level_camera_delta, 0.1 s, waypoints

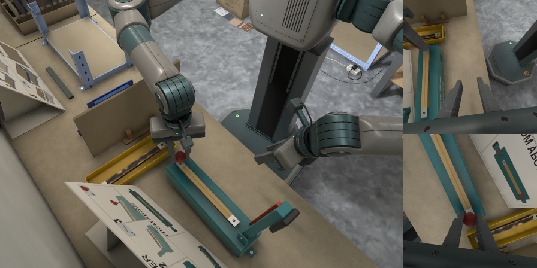R -47 742 439, 0 100 0, -99 0 -16, 28. L 182 689 418, -31 88 36, 76 0 65, 36. Base. Camera 862, 1 82 57, 100 -2 0

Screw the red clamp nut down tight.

R500511500500500500473 L500500500500500499500 B500500500
